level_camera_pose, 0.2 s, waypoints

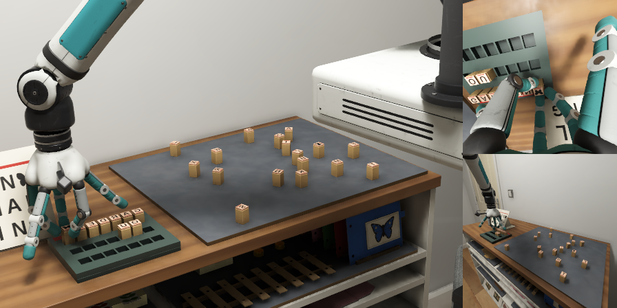R -307 548 1093, 0 100 0, -83 0 56, 17, tips 0 -17 147, 110 -35 132, 10 13 147, -9 13 147, -107 -35 135. Base. Camera 1444, -2 36 93, 100 4 0
R423637523500600500417500556017t500500500i500500500m500500500r500500500l500500500 B500500500

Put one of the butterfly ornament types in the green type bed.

R423639523500600500418500557013t500502500i501500500r501498500l495498495 B501500500
